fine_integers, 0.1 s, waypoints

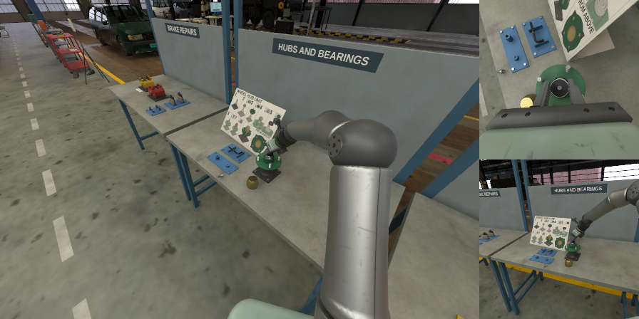R 706 185 150, 41 36 -84, 65 -76 -1, 35. Camera 14 169 698, 73 17 -66, 23 -97 0
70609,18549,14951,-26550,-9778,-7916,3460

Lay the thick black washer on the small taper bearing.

70611,18559,14453,-26530,-9785,-7995,2495
